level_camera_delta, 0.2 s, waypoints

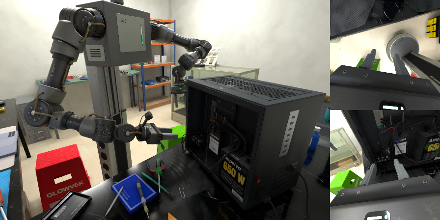R 25 365 665, 90 25 37, 38 -1 -92, 50. L 97 362 1033, 6 97 -23, -97 1 -22, 50. Base. Camera 1321, -1 36 93, 100 2 0

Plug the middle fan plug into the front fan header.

R493493491500499500500 L500501500500499500500 B500500500
